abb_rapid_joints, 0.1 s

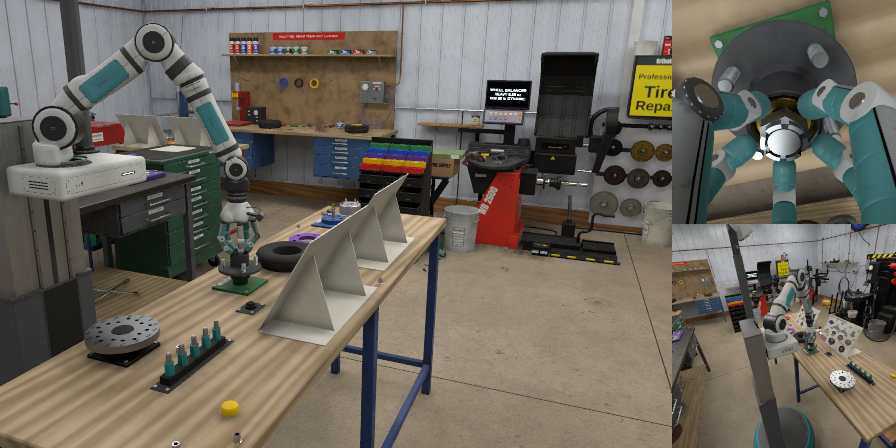R joints -33 44 111 0 25 -169, 462 264 126, 0 0 -100, -93 -37 0, 42, tips 0 -29 146, 27 -9 147, 17 23 147, -17 23 146, -28 -9 146. Torso joints 936. Base. Camera 1400 -1143 670, -38 88 -27, 92 40 1
MoveAbsJ [-33.2,44.1,111.1,0.0,24.6,-168.6], vmax, fine, tool0;
g_MoveTo 41.6;
Set_thumb [0.0,-28.6,146.4];
Set_index [27.2,-8.8,147.0];
Set_middle [17.4,23.3,146.8];
Set_ring [-16.6,23.4,146.3];
Set_little [-27.6,-8.7,146.5];
Set_torso [936.1];
Set_base [0.0,0.0,0.0];

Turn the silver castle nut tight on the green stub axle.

MoveAbsJ [-33.2,44.1,111.0,0.0,24.9,-167.0], vmax, fine, tool0;
g_MoveTo 34.3;
Set_thumb [0.0,-23.6,146.4];
Set_index [21.3,-6.8,147.0];
Set_middle [14.4,19.3,146.8];
Set_ring [-14.6,19.4,146.2];
Set_little [-22.6,-7.7,146.5];
Set_base [0.0,0.2,0.0];
